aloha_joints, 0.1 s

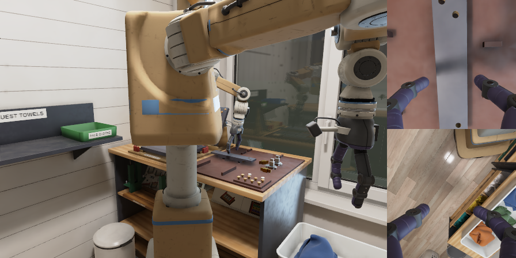R joints 104 54 -103 122 -84 5 78, 323 -330 1092, 0 0 -100, 17 99 0, 61, tips 0 -39 146, 0 38 147. L joints 68 66 -93 78 -73 -9 -32, 299 549 932, -12 12 -99, 70 72 0, 63, tips 0 40 146, 0 -40 147. Torso joints 664. Base. Camera -15 -781 1310, 7 98 -19, 100 -7 0
[1.179, 1.152, -1.623, 1.353, -1.274, -0.160, -0.566, 0.50, 0.000, 0.040, 0.146, 0.000, -0.040, 0.147, 1.812, 0.941, -1.802, 2.138, -1.464, 0.096, 1.356, 0.48, 0.000, -0.039, 0.146, 0.000, 0.038, 0.147, 0.664, 0.000, 0.000, 0.000]

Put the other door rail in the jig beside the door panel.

[1.178, 1.147, -1.624, 1.343, -1.277, -0.157, -0.567, 0.50, 0.000, 0.040, 0.146, 0.000, -0.040, 0.147, 1.811, 0.940, -1.802, 2.136, -1.464, 0.096, 1.355, 0.48, 0.000, -0.039, 0.146, 0.000, 0.039, 0.147, 0.664, 0.000, 0.000, 0.000]
